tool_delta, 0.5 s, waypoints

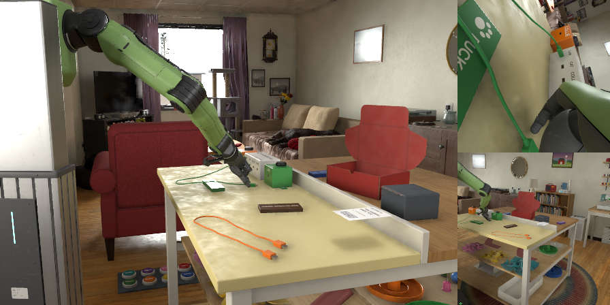R 68 371 1523, 54 84 -1, 7 -3 100, 19, tips 15 23 124, 15 70 125, 6 44 74, -10 40 66. Base. Camera 387, 0 17 99, 100 1 0

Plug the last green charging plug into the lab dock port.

R498500505500500500494t500504500i500495500m500500500r500500499 B500500500
